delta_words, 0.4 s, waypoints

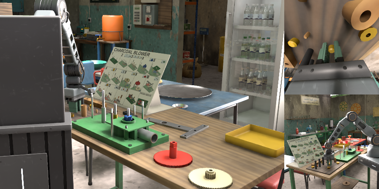R -299 452 1537, 0 100 -1, -38 -1 -93, 17. Base. Camera 474, 0 24 97, 100 -1 0

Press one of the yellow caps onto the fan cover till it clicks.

R right 8 up 118 near 8 tipaway 0 close 17 B500500500
